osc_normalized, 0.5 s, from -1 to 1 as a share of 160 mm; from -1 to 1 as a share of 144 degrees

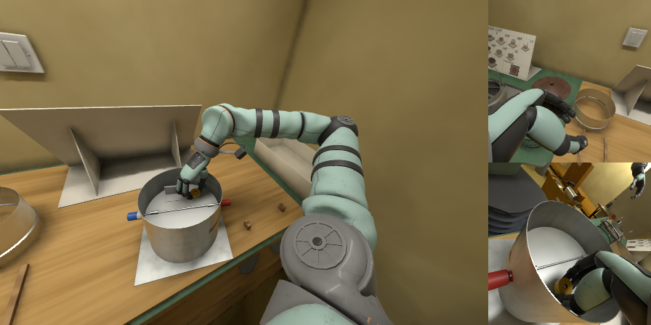R 402 -270 118, -1 -7 -100, 10 99 -7, 18, tips 12 25 104, 17 57 105, 3 54 104. L 460 230 283, 10 -74 -66, -93 -30 20, 31, tips 13 -17 104, 18 -61 105, 4 -61 105. Base. Head -53 30. Camera 155 -72 465, 41 -70 -59, -79 -60 16

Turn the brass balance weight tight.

[-0.006, -0.004, -0.005, 0.001, 0.001, 0.023, 0.46, -0.058, -0.113, 0.033, 0.008, 0.096, 0.025, -0.003, 0.022, 0.006, 0.000, 0.000, 0.000, 0.000, 0.000, 0.000, 0.22, 0.000, 0.000, 0.000, 0.000, 0.000, 0.000, 0.000, 0.000, 0.000, 0.000, 0.000, 0.000, 0.000, 0.000]
